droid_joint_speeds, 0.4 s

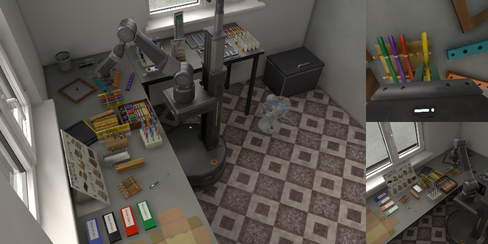R joints 29 53 83 0 44 -26, 488 -314 37, 0 0 -100, -6 -100 0, 15. Torso joints 415. Base. Camera 735 1463 1514, -28 -63 -72, -90 43 -2

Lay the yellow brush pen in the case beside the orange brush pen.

[0.00, 0.00, 0.01, 0.00, -0.02, 0.00, 0.91, 0.000, 0.000, 0.000, 0.000]
